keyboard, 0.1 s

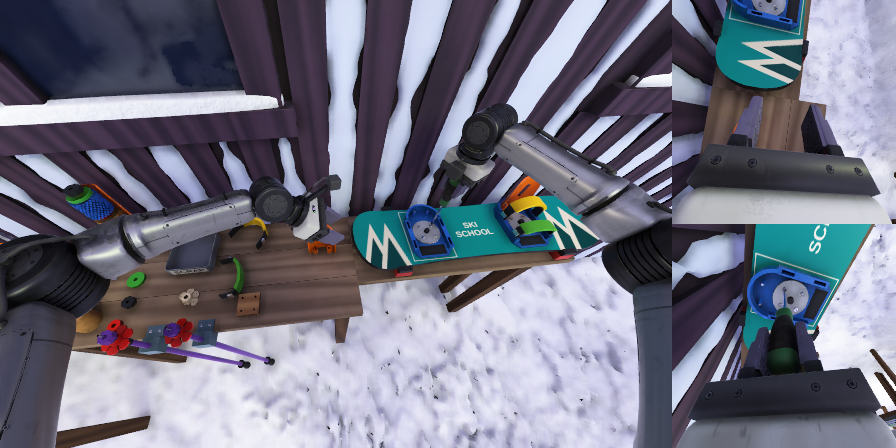R 309 435 422, 0 100 0, 53 0 -85, 29. L -5 454 306, 70 71 8, 11 0 -99, 50. Base. Head -6 55. Camera 662, 0 82 57, 100 0 0

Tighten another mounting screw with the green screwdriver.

R> f3 q2 x28
